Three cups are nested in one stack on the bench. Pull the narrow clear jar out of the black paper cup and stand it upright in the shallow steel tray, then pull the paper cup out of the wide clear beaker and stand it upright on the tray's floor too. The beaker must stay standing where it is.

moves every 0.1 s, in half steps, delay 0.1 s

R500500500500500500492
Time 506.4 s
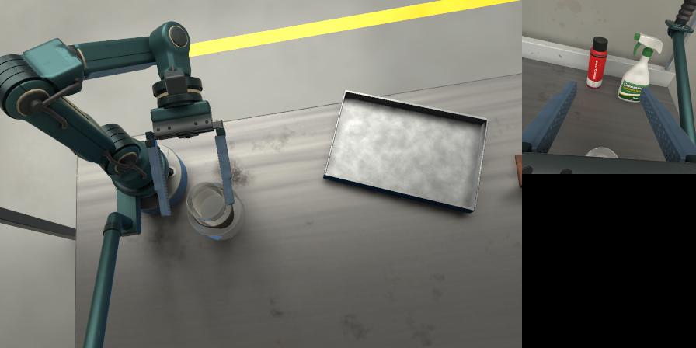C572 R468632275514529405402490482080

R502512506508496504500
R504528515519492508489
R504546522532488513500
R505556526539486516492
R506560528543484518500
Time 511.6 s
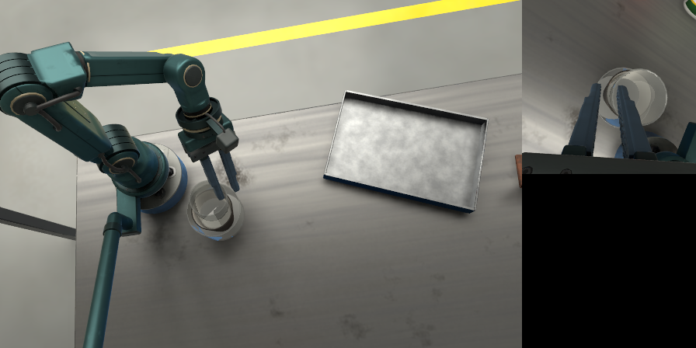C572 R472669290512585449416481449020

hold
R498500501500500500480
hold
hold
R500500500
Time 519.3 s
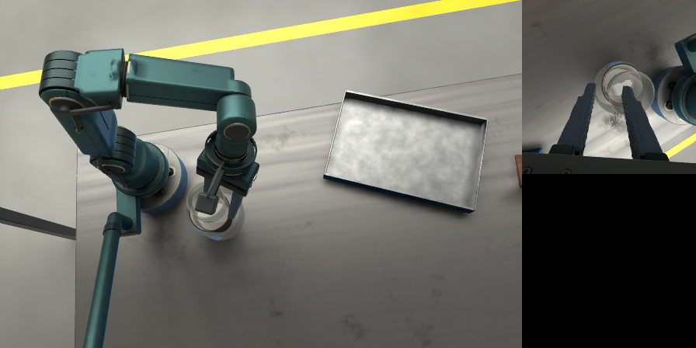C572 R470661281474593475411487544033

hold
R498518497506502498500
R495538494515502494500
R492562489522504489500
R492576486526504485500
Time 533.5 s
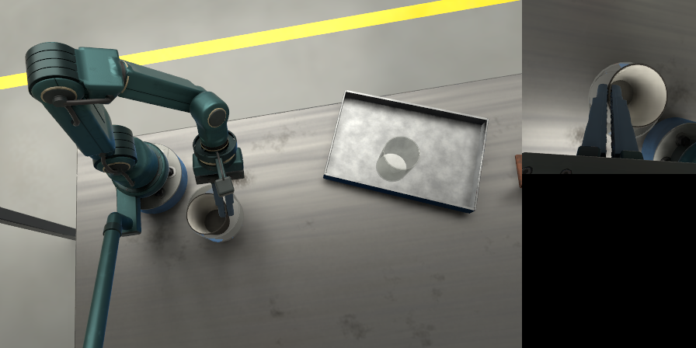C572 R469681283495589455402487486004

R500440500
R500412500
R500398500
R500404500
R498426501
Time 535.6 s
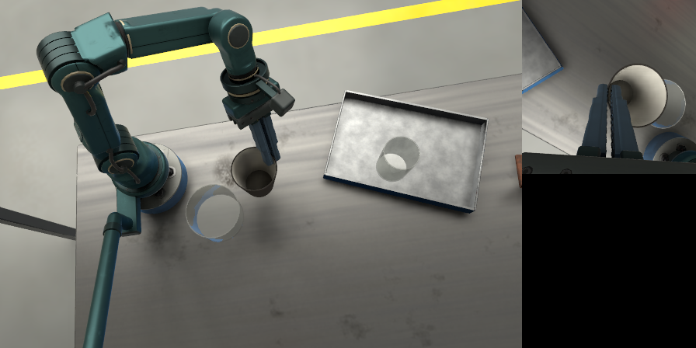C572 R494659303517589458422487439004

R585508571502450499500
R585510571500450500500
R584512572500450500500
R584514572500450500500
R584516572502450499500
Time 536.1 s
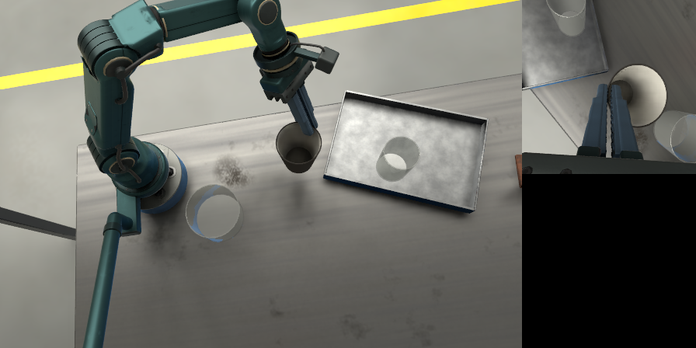C572 R511661317530589466447486416004

R584518572502448499500
R583518571502448499500
R583520571502448499500
R580522567500450497500
R572530563500454497500
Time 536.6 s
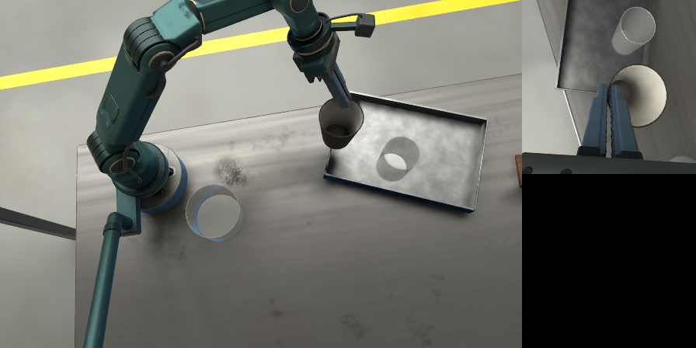C572 R528664332540589479479487403004

R562542553502458499500
R545560541500470500500
R530572527
R516568515
R508556507
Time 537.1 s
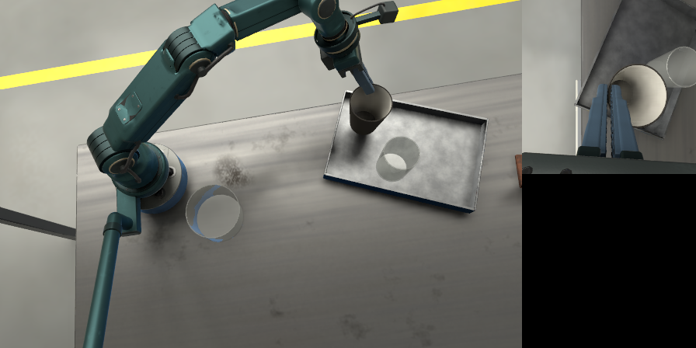C572 R540674342544589490505487401004

R501534502502500499500
R500516500502500499520
hold
R500502500
hold
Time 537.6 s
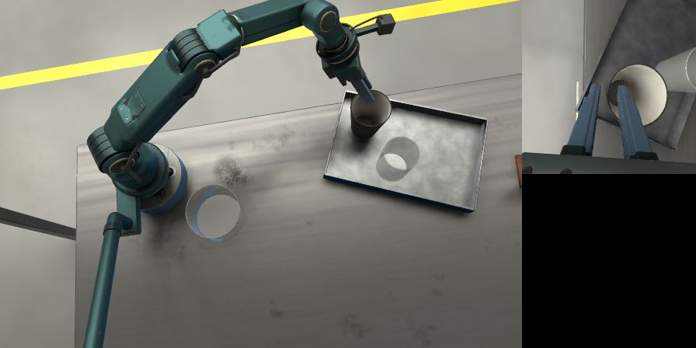C572 R540681343544589491505487401024

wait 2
R500482500
R500462500500500500512
R499432498
R493414498500500500532
R478404494
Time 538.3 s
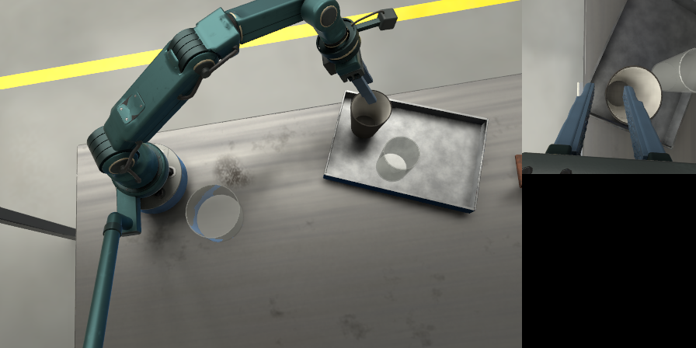C572 R541676343544589491505487401036

R464408489500500500514
R460424487
R465444486
R477466492
hold
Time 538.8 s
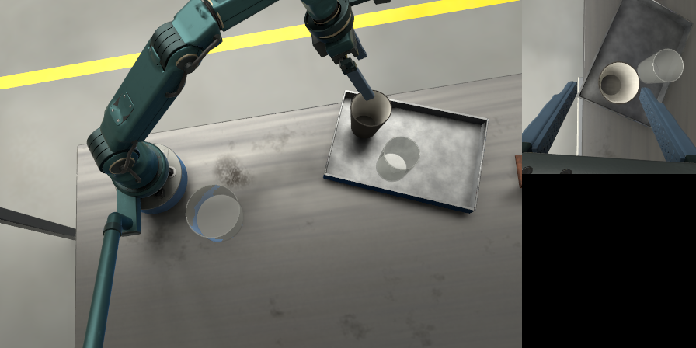C572 R535659341545589491505487401080

hold
hold
hold
hold
hold
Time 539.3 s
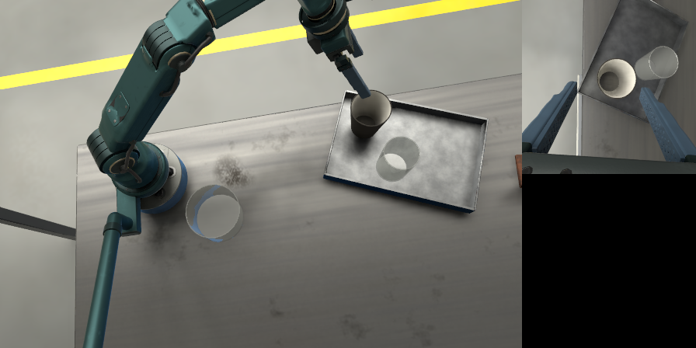C572 R533657341544589491505487401080

hold
hold
hold
hold
hold
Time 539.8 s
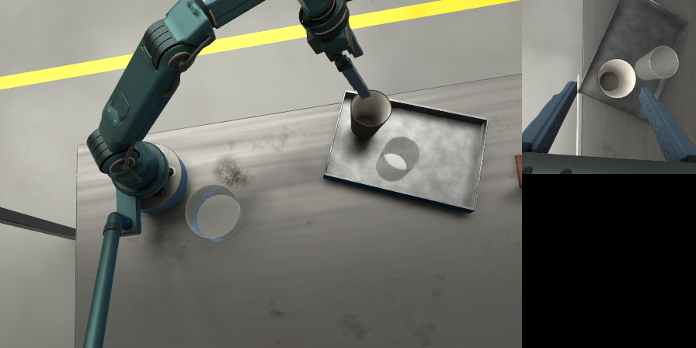C572 R533657341544589491505487401080

done
